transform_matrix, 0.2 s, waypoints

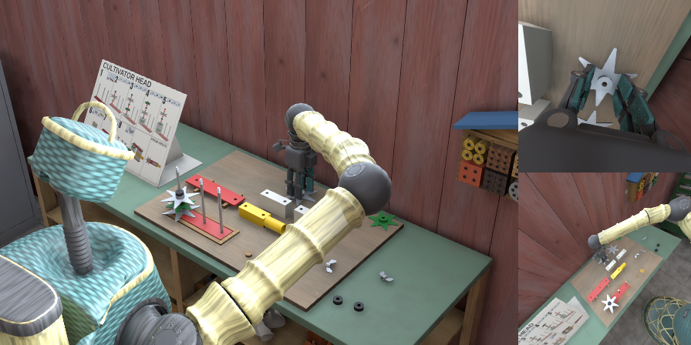R 837 2 40, -1 0 -100, 100 -9 -1, 42. Camera -588 -949 1194, 67 52 -54, 60 -80 -3
matrix: 0.088 0.996 -0.007 0.837 0.996 -0.088 -0.002 0.002 -0.002 -0.007 -1.000 0.040; gripper: 0.042

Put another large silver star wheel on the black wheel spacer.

matrix: 0.088 0.996 -0.007 0.837 0.996 -0.088 -0.002 0.002 -0.003 -0.007 -1.000 0.038
